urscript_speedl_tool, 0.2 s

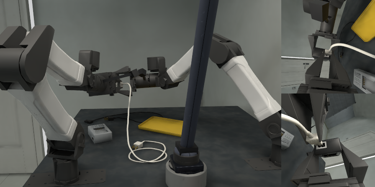R -112 177 982, -100 5 -4, -6 -96 26, 65. L -78 177 929, 23 25 94, 7 96 -28, 19. Camera 363, 0 22 98, 100 2 0

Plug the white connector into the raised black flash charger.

speedl(in_tool([0.002, -0.008, 0.000, 0.04, 0.01, 0.04]), a=5) # right
rq_move(70) # right
speedl(in_tool([0.000, 0.000, 0.000, 0.00, 0.00, 0.00]), a=5) # left
rq_move(207) # left
